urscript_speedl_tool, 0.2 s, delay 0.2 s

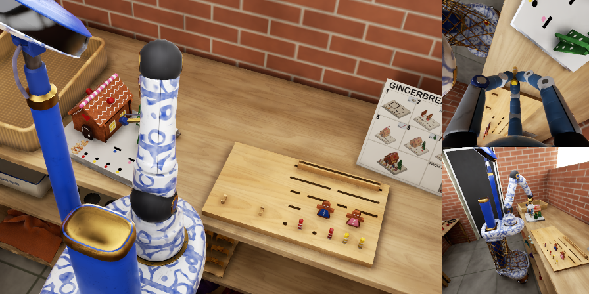R -147 1250 1202, 2 100 -1, 42 0 91, 6, tips 0 -13 146, 9 5 146, -10 5 146. Base. Camera 2216, 2 72 70, 100 -3 0

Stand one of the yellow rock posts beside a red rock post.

speedl(in_tool([0.237, -0.006, 0.007, -0.01, -0.01, 0.04]), a=5)
rq_move(255)
set_thumb([0.000, 0.000, 0.000])
set_index([0.000, 0.000, 0.000])
set_middle([0.000, 0.000, 0.000])
set_base([0.000, 0.000, 0.00])
